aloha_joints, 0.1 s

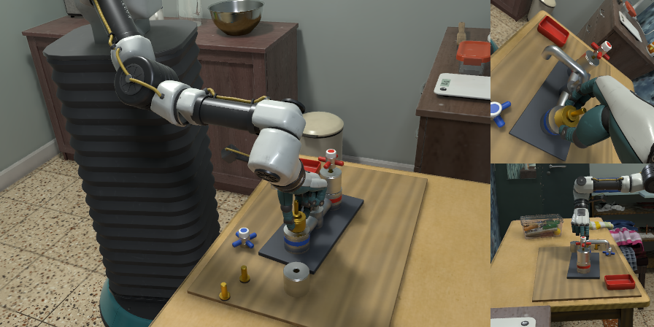R joints 30 38 55 69 -89 -88, 456 -456 93, 1 0 -100, 39 92 0, 30, tips 16 24 125, 24 69 126, 6 68 126, -10 42 56, -22 41 51. Torso joints 410. Base. Camera 512 -1253 682, -16 85 -50, 99 15 -7
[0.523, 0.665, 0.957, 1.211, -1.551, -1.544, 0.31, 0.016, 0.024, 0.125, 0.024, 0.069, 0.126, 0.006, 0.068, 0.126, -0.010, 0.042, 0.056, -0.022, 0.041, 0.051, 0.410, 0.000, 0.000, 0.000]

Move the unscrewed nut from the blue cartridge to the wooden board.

[0.661, 0.622, 0.775, 1.112, -1.664, -1.763, 0.16, 0.017, 0.038, 0.121, 0.023, 0.060, 0.124, 0.006, 0.062, 0.124, -0.010, 0.041, 0.056, -0.021, 0.041, 0.051, 0.410, 0.000, 0.000, 0.000]
